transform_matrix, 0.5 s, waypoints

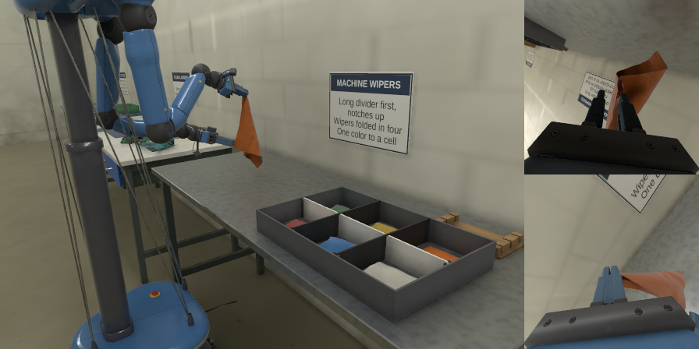R 539 -39 381, 90 11 -42, -25 -67 -70, 2. L 466 -20 170, 75 -61 -27, 59 79 -15, 26. Base. Camera -255 -1512 512, 48 83 -29, 86 -52 -5
right matrix: 0.354 -0.246 0.902 0.539 -0.736 -0.668 0.107 -0.039 0.576 -0.702 -0.418 0.381; gripper: 0.002
left matrix: -0.304 0.593 0.745 0.466 0.050 0.791 -0.609 -0.020 -0.951 -0.148 -0.270 0.170; gripper: 0.026
base: 0.000 0.000 0.000

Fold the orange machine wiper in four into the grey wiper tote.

right matrix: 0.357 -0.245 0.901 0.539 -0.737 -0.667 0.110 -0.038 0.574 -0.703 -0.419 0.381; gripper: 0.000
left matrix: -0.305 0.594 0.745 0.472 0.050 0.791 -0.610 -0.033 -0.951 -0.148 -0.271 0.168
